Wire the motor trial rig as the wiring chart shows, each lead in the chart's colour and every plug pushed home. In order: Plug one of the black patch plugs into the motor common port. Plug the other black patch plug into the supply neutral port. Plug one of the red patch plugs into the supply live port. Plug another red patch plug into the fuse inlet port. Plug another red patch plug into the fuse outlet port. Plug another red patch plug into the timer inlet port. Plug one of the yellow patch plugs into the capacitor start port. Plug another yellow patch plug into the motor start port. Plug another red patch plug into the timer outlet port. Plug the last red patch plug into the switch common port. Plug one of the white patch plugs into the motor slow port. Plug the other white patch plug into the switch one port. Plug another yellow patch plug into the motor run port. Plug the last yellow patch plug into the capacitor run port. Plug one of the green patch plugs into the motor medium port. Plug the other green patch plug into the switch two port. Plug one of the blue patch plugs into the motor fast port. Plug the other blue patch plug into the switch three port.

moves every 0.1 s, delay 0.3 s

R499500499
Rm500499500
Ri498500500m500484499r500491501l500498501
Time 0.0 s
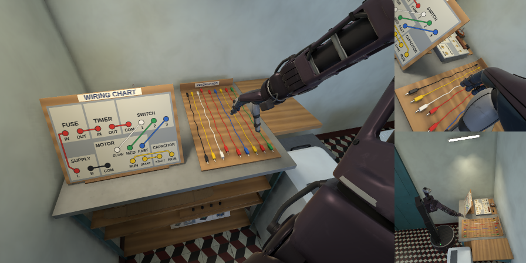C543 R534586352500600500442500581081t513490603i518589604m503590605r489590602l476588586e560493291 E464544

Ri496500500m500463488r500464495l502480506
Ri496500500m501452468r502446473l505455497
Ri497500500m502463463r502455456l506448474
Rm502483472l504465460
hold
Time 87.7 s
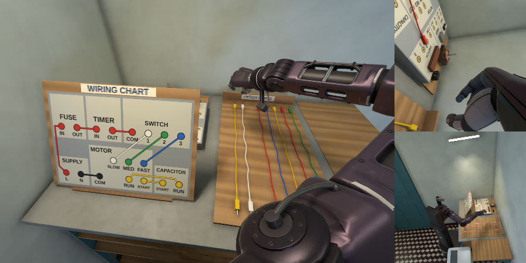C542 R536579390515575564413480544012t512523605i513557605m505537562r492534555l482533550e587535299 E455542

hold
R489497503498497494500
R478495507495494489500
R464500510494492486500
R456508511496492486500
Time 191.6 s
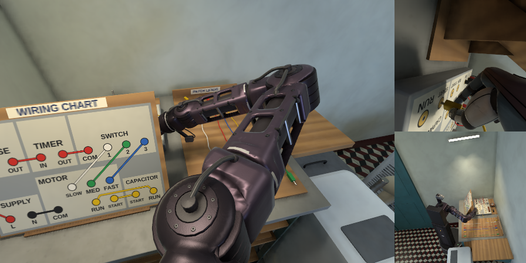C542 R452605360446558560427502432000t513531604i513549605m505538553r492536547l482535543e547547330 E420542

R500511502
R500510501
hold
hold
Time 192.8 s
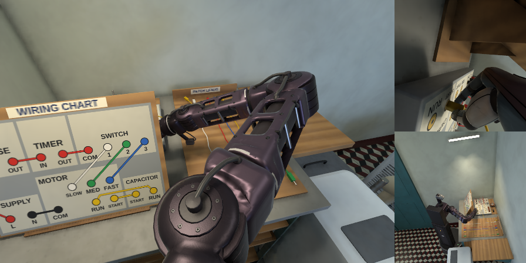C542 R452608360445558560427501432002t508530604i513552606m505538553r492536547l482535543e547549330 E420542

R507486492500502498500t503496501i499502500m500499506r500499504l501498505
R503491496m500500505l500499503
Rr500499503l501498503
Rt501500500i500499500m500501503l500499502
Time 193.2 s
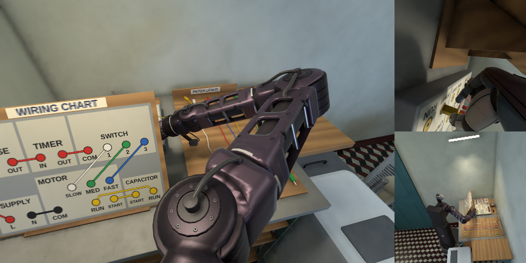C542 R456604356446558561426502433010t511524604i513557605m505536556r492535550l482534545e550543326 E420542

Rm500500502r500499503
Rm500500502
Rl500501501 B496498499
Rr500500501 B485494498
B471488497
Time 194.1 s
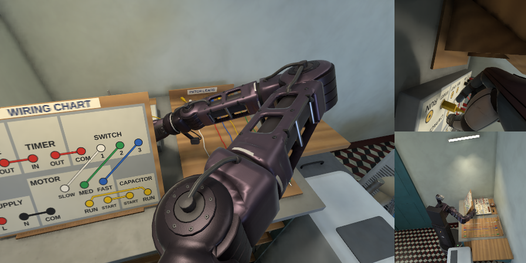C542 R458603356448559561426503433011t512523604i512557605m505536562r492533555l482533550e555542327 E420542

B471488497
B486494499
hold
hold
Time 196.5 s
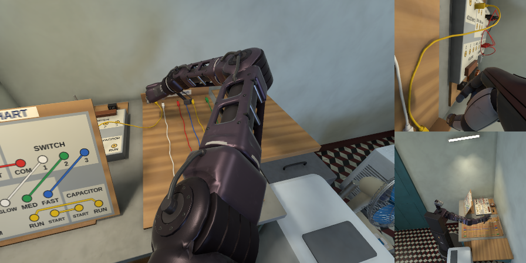C542 R455601411470564571410506456011t512523604i512557605m505536562r492533555l482533550e523546342 E420542

R499502504502502502500
hold
hold
hold
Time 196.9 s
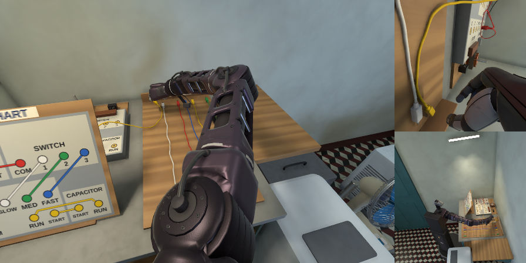C542 R454604419469558576407500462011t512523604i512557605m505536562r492533555l482533550e520552343 E420542

hold
R495508508499501500500
R491517516499503500500
R490523518499505499500
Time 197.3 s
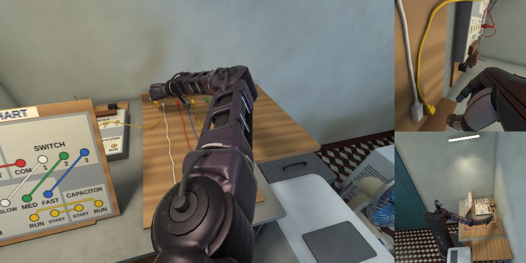C542 R454604419470558576407500463011t512523604i512557605m505536562r492533555l482533550e520552343 E420542

R492522514499505499500
R495517508499504500500
R497511503500502500500
R499506500
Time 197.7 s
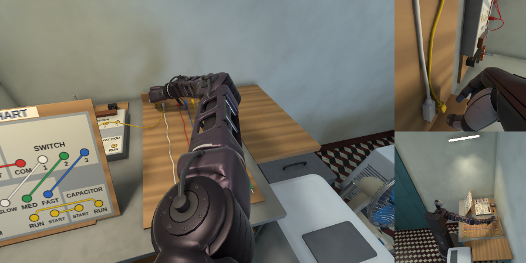C542 R452612426474559576405500468011t512523604i512557605m505536562r492533555l482533550e509559345 E420542

hold
R500500498
hold
Rt500505500i500495500
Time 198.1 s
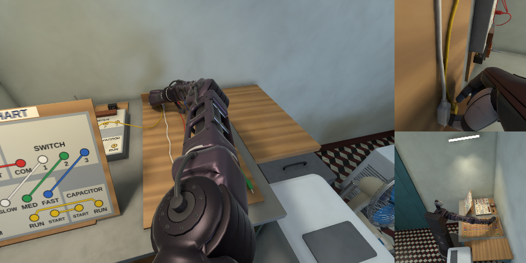C542 R451616427475559577405500469011t512523604i512557605m505536562r492533555l482533550e505562345 E420542

hold
Ri501494500
Rt501504500i501494500
Rt501504500i501494500
Rt501500500i500498500
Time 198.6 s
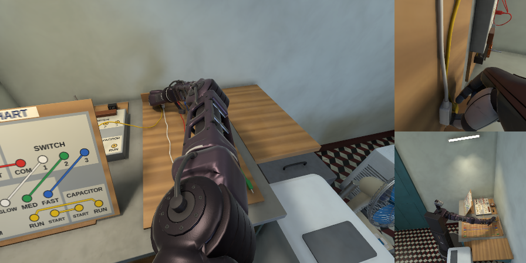C542 R451616427475559577405500469006t512526604i513553606m505536562r492533555l482533550e505561345 E420542

Rt501506498i501493497r500500499
Rt502512496i502488495m500500498r500500498l501500498
Rt502516494i503486494m500500497r500500497
Ri502487495
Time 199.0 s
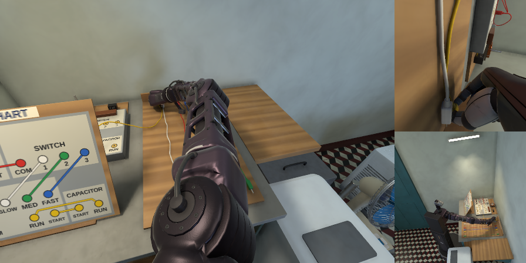C542 R451616427475559577405500469004t512527605i513550606m505536562r492533555l482533550e505561345 E420542

Ri502486495m500500497r500500498l501500498
Rm500500497r500500498
Rr500500498l500500498
hold
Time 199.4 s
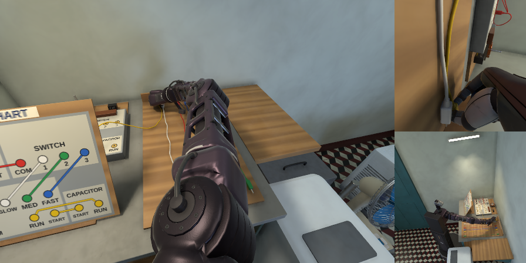C542 R451616427475559577405500469001t513529604i514549605m505536559r492533553l482533548e505561345 E420542

Rt502513496i502485494m500500497r500500498l500500498
hold
hold
Rm500501498r500501498l500501499
hold
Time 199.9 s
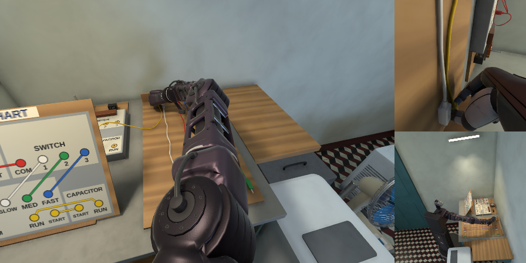C542 R451616427475559577405500469001t512530604i514549606m505536556r492533550l482533545e505561345 E420542

hold
R500499495500502500500
R499498490500504500500
R498498484500506500500
R497498481500508500500
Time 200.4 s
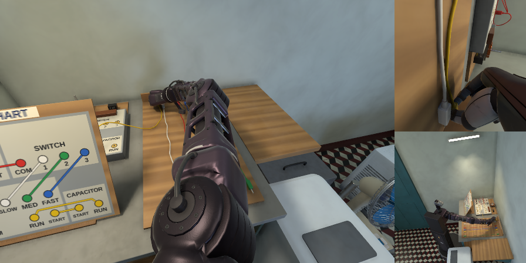C542 R451616427476559577405500470001t512529604i515549606m505537553r492534548l482534544e506561345 E420542

R497498478500509500500
R497498478500509500500
R498500480500508500500
R498502483500507500500t502510497i501489496r500501499l500501499
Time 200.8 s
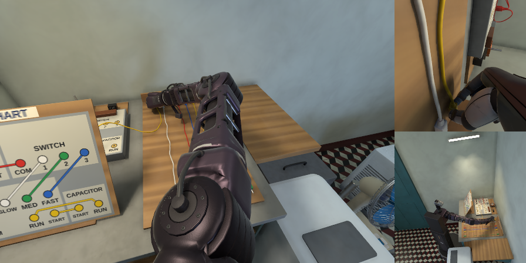C542 R450615420484559579402500480001t513529604i515549606m505537553r492534548l482534544e515556344 E420542

R498503489t501503499i500496499r500501500l500500499
Rt500499500i500501500r500499500l500500501
Rt500497500i500503500r500499500l500499501
Rt500495500i500505500
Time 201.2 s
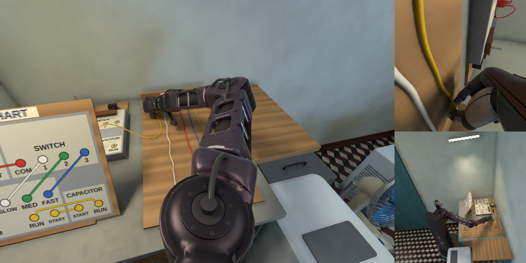C542 R450616414492559580401500490002t513529604i515549606m505537553r492535547l482535543e522560342 E420542

Rt500494500i499506500m500499504r500500503l500500501
Rt500496500m500500505r500499503l500500501
Rm500500505r500500506l501499504
Ri499500499m500500505
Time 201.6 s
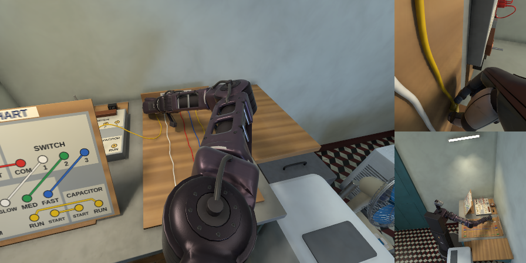C542 R450616413492559580401500490009t512524604i514554606m505537554r492534548l482534544e522560342 E420542

Rm500500504l500500503
R500499499500499500500i499500500m500499503l500500502
R500498500500494500500m500500502r500500501
R501498500500489500500r500500501l500500502
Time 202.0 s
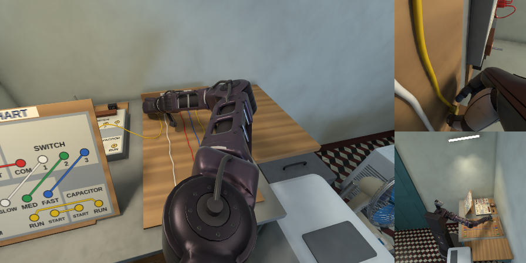C542 R450616414492559580401500490012t512522604i513556605m505537560r492533554l482533548e522560342 E420542

R501498499500485500500
R501498499500483500500i500499500
R501499499500482500500
R502500500500482500500
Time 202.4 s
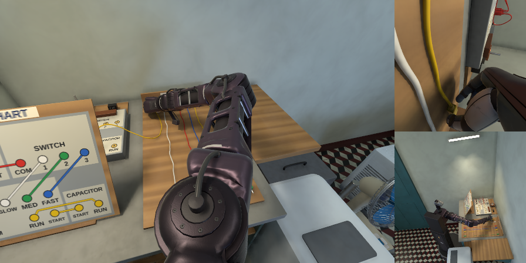C542 R450615414481559578403500477012t512522604i513557606m506537562r492533555l482533550e519555343 E420542

R502500499500486499500
hold
R501499499
R500499499500500500500
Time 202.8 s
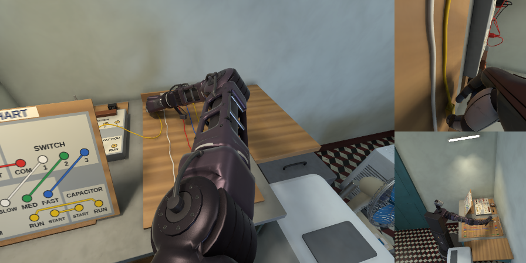C542 R450615414463559572411500455012t512522604i513556606m506537562r492534555l482533550e515555344 E420542

hold
hold
hold
R500499500501503501500
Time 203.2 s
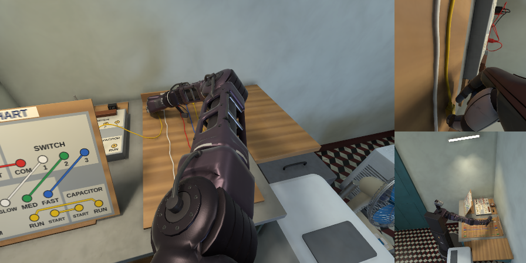C542 R450615414462560571412500453012t512522604i513556606m506537562r492534555l482533550e515555344 E420542

R501499501502506501500
R501499501502507501500
R501500501502506501500
R500501500502504500500
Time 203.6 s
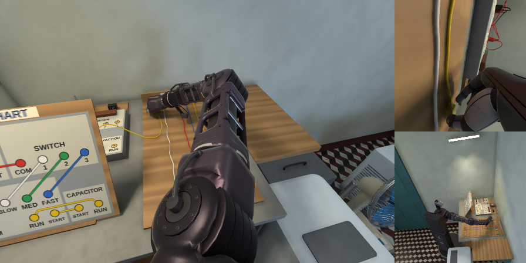C542 R450615414465558573410500457012t512522604i513556606m506537562r492534555l482533550e516555344 E420542

R499501500501502500500
R499501500
hold
R499501499
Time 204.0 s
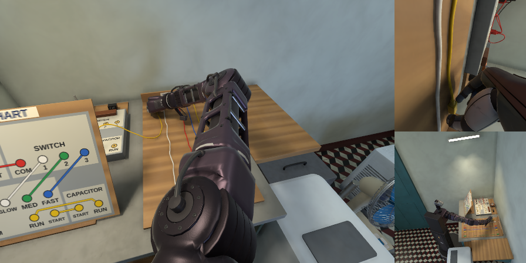C542 R451616415469557576407500462012t512522604i513556606m506537562r492534555l482533550e517554344 E420542

hold
Rt500504500i500494500
R500499499
Ri500494500
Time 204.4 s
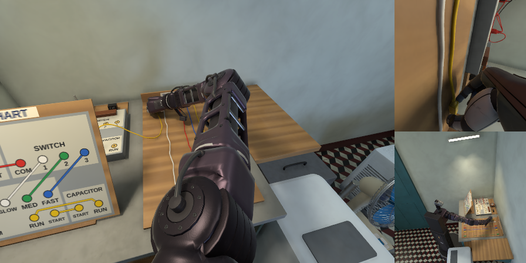C542 R450616415469557576407500462012t512522604i513556606m506537562r492534555l482533550e516555344 E420542

Rt500504500i501493499
Ri501494500
Rt501500500
Rt501505499i501494498l500500499
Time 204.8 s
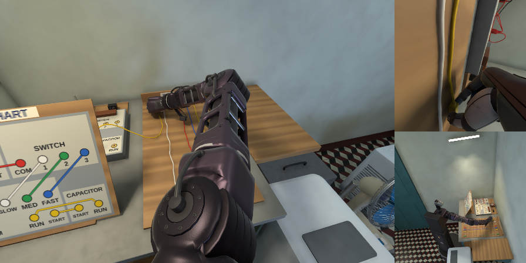C542 R450616415469557576407500462005t512526604i513550606m505537562r492534555l482533550e516555344 E420542

Rt502511497i502489495m500500497r500500498l500500498
Rt502516494i503486493l501500498
Ri502487494r500500497l501500498
Rt502516495i502486495m500500497l501501498
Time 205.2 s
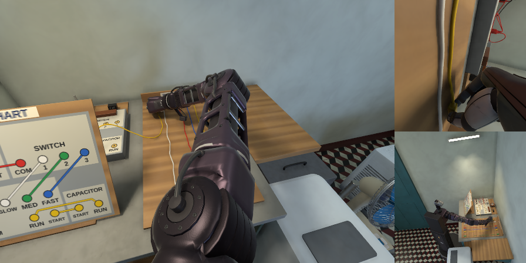C542 R450616415469557576407500462003t513526605i514547606m505537562r492534555l482533549e516555344 E420542

Ri501485494r500500498
Rt502514496m500500497r500500498l500500498
Ri502484493m500500497r500500498l500500498
hold
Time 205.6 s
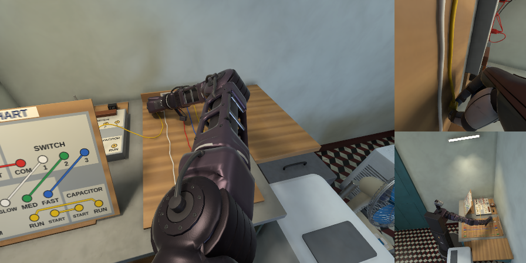C542 R450616415469557576407500462001t512528604i515548606m506537558r492534552l483534547e516555344 E420542

R500498499m500500498r500500498l500500498
R500495499
R500490499t504514495m500501498r499501498l500500498
R500487496499500500500
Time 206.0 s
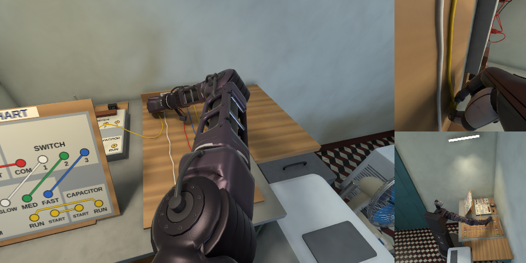C542 R450616415469556576407500462001t512528604i518547606m506537555r492533550l482534545e516555344 E420542

R501486493497500501500
R502485491496500501500t506514495i498484493r500501499l500501499
R502483489495499502500
R502480487493499502500
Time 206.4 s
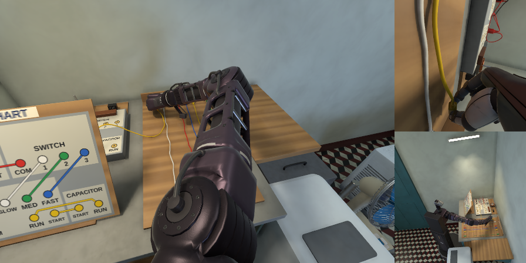C542 R451612414469558575407499462001t511529604i518547606m506538553r491534548l482534543e519552343 E420542

R502477484492499502500
R502474482490499502500
R503473482490499502500t506514495r500501500
R503476484490500501500
